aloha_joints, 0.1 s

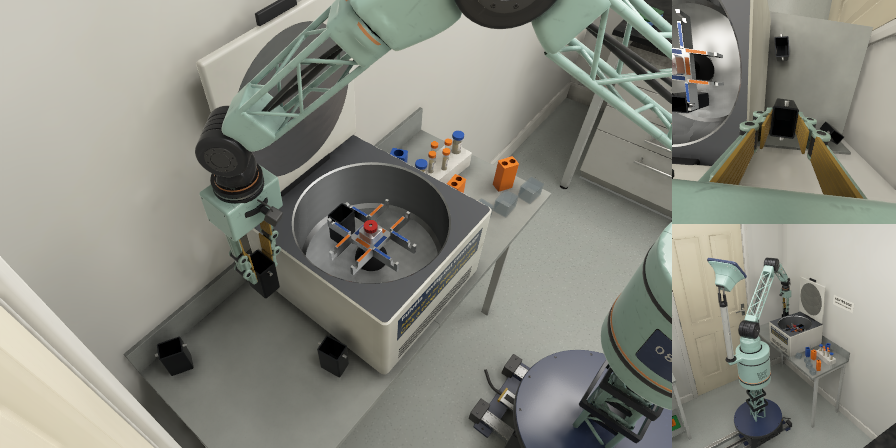R joints 55 48 84 0 46 36, 550 -740 292, 2 -2 -100, 100 -3 2, 43. Torso joints 237. Base. Camera 875 -159 1167, -45 -46 -77, -66 74 -6
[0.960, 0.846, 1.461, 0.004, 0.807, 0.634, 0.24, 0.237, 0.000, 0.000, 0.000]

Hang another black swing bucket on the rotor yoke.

[0.983, 0.776, 1.507, 0.004, 0.859, 0.592, 0.19, 0.237, 0.000, 0.000, 0.000]
